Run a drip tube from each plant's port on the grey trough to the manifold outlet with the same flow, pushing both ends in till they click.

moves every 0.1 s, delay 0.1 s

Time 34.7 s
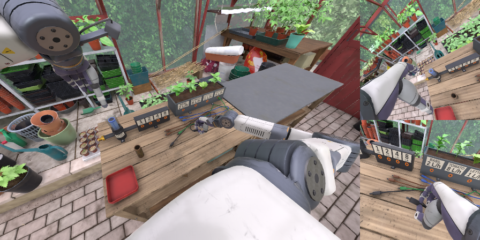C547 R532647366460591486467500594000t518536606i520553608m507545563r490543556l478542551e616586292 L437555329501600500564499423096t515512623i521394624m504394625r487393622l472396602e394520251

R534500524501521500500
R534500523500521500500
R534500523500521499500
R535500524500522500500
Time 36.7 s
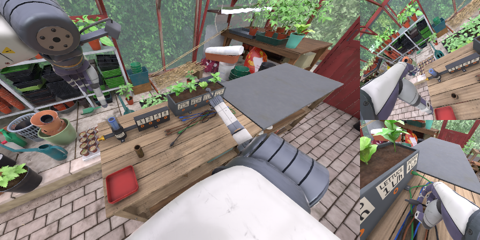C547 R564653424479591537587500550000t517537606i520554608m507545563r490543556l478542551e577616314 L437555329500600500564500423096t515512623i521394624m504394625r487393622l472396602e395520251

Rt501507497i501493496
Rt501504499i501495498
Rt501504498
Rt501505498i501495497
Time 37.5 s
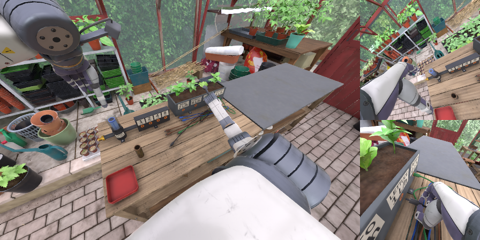C547 R563654429483591539591499541000t517537606i519554608m507545563r490543556l478542551e569615319 L437555329501600500564499423096t515512623i521394624m504394625r487393622l472396602e395520251

R496503509501502501500
R496500508
R497497506
R497494505
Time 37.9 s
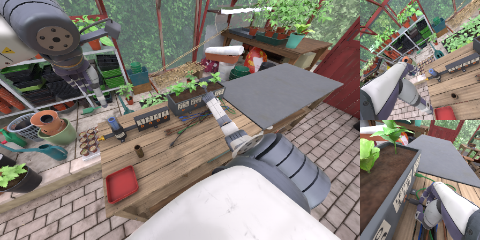C547 R561655433483590540592500538000t517537606i519554608m507545563r490543556l478542551e566614323 L437555329501600500564499423096t515512623i521394624m504394625r487393622l472396602e395520251

R496494505i501494496e499495506
R495495507t502507497i501493496
R494497508t503508496i502491495
R492498510t503509496i502490494
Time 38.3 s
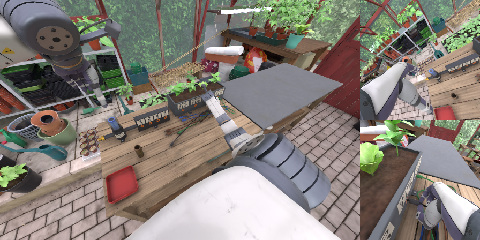C547 R560654434484590540593500538000t515537606i519554608m507545563r490543556l478542551e565613324 L437555330500600500564500423096t515512623i521394624m504394625r487393622l472396602e394520252

R491498510t504510496i502489494
R489497511t504511495i502488493
R486497512
R485498512i502488493
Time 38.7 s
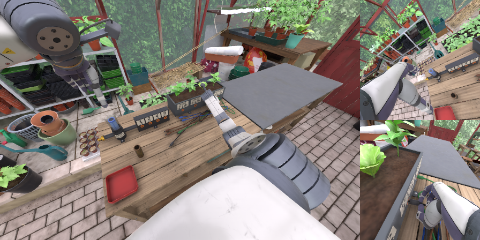C547 R559654436484591539593500537000t514539605i519555608m507545563r490543556l478542551e563612326 L436555330500600500564500423096t515512623i521394624m504394625r487393622l472396602e394521252

R485498511
hold
hold
hold
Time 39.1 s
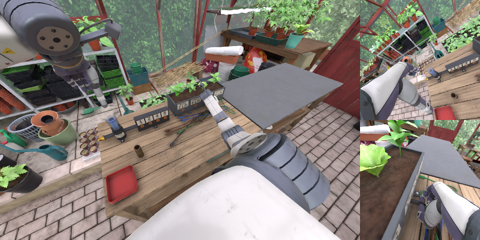C547 R558654436484591539593500537000t514540605i518556608m507545563r490543556l478542551e562612327 L436555330500600500564500423096t515512623i521394624m504394625r487393622l472396602e394520252

hold
R492497506
R495498503
R499499500
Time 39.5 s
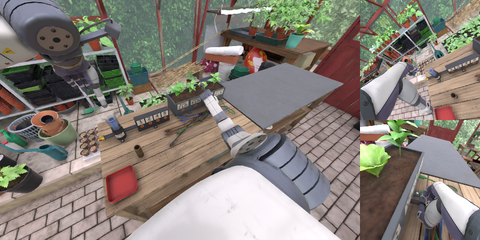C547 R558654436484590540593500537000t514540605i518556609m507545563r490543556l478542551e562613326 L436555330500600500564500423096t515512623i521394624m504394625r487393622l472396602e394520252

R501499498
R500499498
hold
R499499499
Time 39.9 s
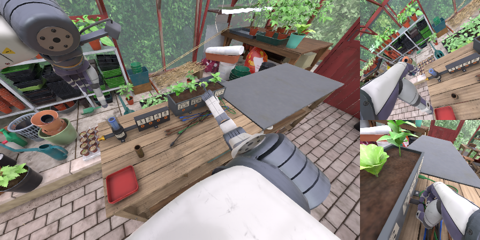C547 R560654435483590540593500538000t516540605i519555609m507545563r490543556l478542551e565613324 L437555329501600500564499423096t515512623i521394624m504394625r487393622l472396602e394520251

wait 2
Rt503507496i502489493r500500501l500500501
Rt502500499i501497496m500499505r500499504l500500503
Rt501493501i499506498m500499506r500498508l501498507
Rt501490503i498509499m500498508r500499505l501498504
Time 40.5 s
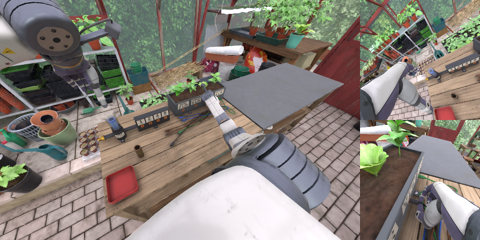C547 R559654435483590540592500538000t517538605i520556608m507544566r490542559l478541553e564613324 L437555329501600500564499423096t515512623i521394624m504394625r487393622l472396602e394520251

Rt501490503i498509500m500499507l500499502
Rt500496500r500500502l500500502
Ri499501500
Rr500500502
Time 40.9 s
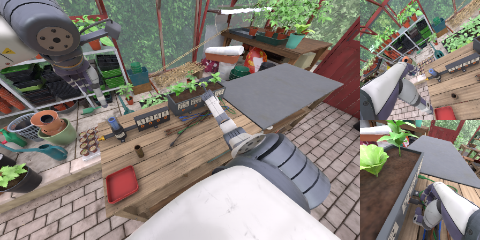C547 R559654435483590540592500538011t518529607i517565608m507543574r490541563l478540557e565613325 L437555329501600500564499423096t515512623i521394624m504394625r487393622l472396602e395520251

Rr500500502l501500501
hold
Rr500499501
Rl500499501
hold
R501498499500499500500
R502488494500494500500t500503499i500497499m500500499r500500499l500500499
R503478487501488500500t500501500i500499500m499500500r500501500l500501500
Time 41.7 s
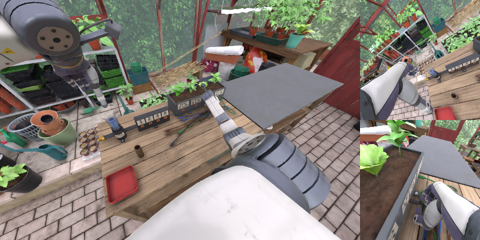C547 R560654434483590540592500538010t517529606i517565608m507543574r490540566l479539560e565613324 L437555329501600500564499423096t515512623i521394624m504394625r487393622l472396602e395520251

R501479474501483500500t501504499i501496499m500500499r500500499l500500499
R498487462501481499500t500500501i500500501m500500501r500500501l500500501e542504465
R491494458500480499500t500503499i500496499m500501500r500500499l501500500e539503462
R484496460501480500500t500499500i500501500m500501501r500500501e533501465
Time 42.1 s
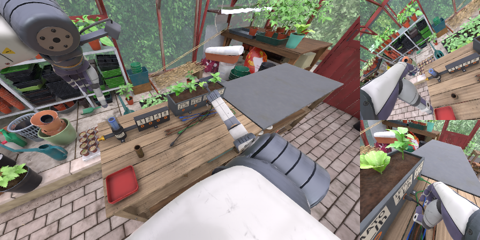C547 R559647425476590537583499556006t518532606i518562607m506543573r490540566l478539559e577615315 L437555329501600500564499423096t515512623i521394624m504394625r487393622l472396602e394520251

R475499466501480500500t500499500i500501500m500500501e523501472
R467501470501480500500e517500479
R461501473500480500500
R459501475500480500500
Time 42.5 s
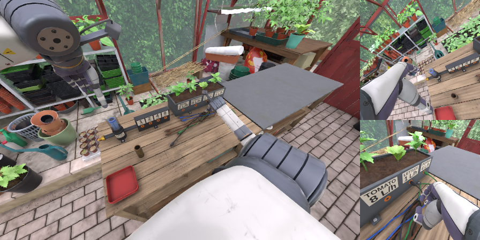C547 R550646411468590531565497576007t518532606i518563607m506543575r490540566l479539559e587615304 L437555329501600500564499423096t515512623i521394624m504394625r487393622l472396602e394521251

R459501476501480500500
R459501476501480500500
R460501475501480500500e508495498
R459501475501480499500
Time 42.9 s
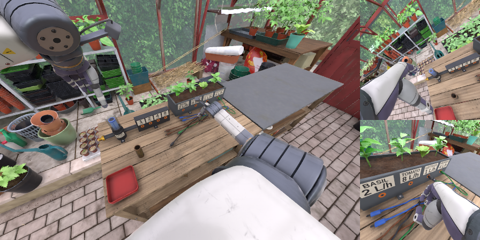C547 R534646401462590522543496590007t518531606i518563608m506543575r490540566l479539559e590615300 L437555329501600500564499423096t515512623i521394624m504394625r487393622l472396602e394520251

R459501475500480499500
R458501475500480500500
R458500476501480500500
R459501476501480500500
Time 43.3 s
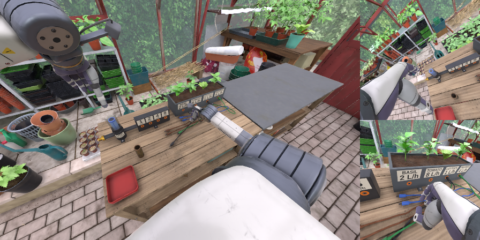C547 R518647391458590512517495598007t518531606i518563608m506543575r490540566l479539559e592613301 L437555329501600500564499423096t515512623i521394624m504394625r487393622l472396602e395520251

R460502476501480500500e500493512
R462503476500480500500e500493513
R464507475500480500500e497495511
R467511475501482500500e495499508
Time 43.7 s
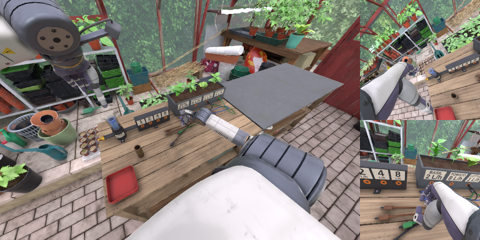C547 R500648380457590500487494599007t518531606i518563608m506543575r490540566l479539559e591611306 L437555329501600500564500423096t515512623i521394624m504394625r487393622l472396602e395520251

R473513477501485500500e495500506
R479511482501488500500e496501505
R488506490500492500500
R495503496
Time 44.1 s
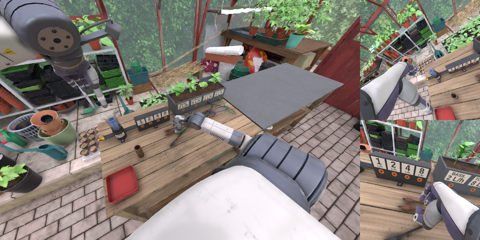C547 R491652372458590493469493595007t518531606i518563608m506543575r490540566l479539559e589611307 L437555329501600500564499423096t515512623i521394624m504394625r487393622l472396602e395520251

hold
hold
R496507499500507500500t500498500i500501500
R492515498500513500500
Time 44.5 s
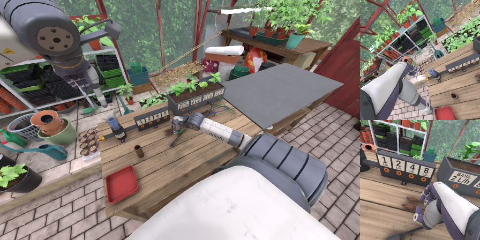C547 R489652371458590492466493594007t518531606i518563608m506543575r490540566l479539559e589611308 L437555329501600500564499423096t515512623i521394624m504394625r487393622l472396602e395520251

R490521496500514500500
R492521497500512500500
R495519498
R498516500500503500500
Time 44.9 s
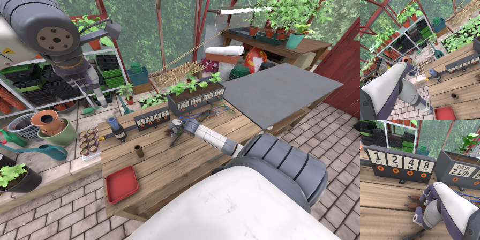C547 R487659370457590498482493598009t518530606i518564608m506543575r490540566l479539559e581621300 L437555329501600500564499423096t515512623i521394624m504394625r487393622l472396602e395520251

R500509501
hold
Rt500500501
Rt500504501i500496501
